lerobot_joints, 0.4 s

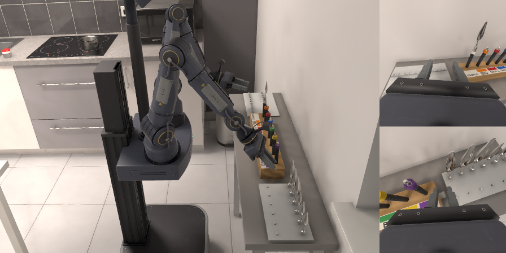R joints -37 21 -56 121 -31 0 28, 498 -330 85, 63 -17 -76, -26 -97 0, 22. L joints 33 10 13 146 -35 -52 172, 444 224 143, 95 -24 -22, -25 -97 0, 50. Torso joints 518. Base. Camera 288 -1411 916, -7 85 -52, 100 5 -5
{"right_j1.pos": -36.9, "right_j2.pos": 21.4, "right_j3.pos": -56.4, "right_j4.pos": 121.0, "right_j5.pos": -30.9, "right_j6.pos": 0.0, "right_j7.pos": 28.3, "right_grip.pos": 20, "left_j1.pos": 32.7, "left_j2.pos": 10.1, "left_j3.pos": 13.2, "left_j4.pos": 146.4, "left_j5.pos": -35.1, "left_j6.pos": -52.1, "left_j7.pos": 171.5, "left_grip.pos": 46, "t1.pos": 518.5, "forward.pos": 0.0, "left.pos": 0.0, "turn_left.pos": 0.0}

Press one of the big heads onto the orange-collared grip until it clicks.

{"right_j1.pos": -21.3, "right_j2.pos": 30.3, "right_j3.pos": -46.5, "right_j4.pos": 113.1, "right_j5.pos": -28.8, "right_j6.pos": -4.5, "right_j7.pos": 30.5, "right_grip.pos": 20, "left_j1.pos": 32.8, "left_j2.pos": 10.0, "left_j3.pos": 13.2, "left_j4.pos": 146.5, "left_j5.pos": -35.2, "left_j6.pos": -52.2, "left_j7.pos": 171.6, "left_grip.pos": 46, "t1.pos": 518.5, "forward.pos": 0.0, "left.pos": -0.1, "turn_left.pos": 0.0}
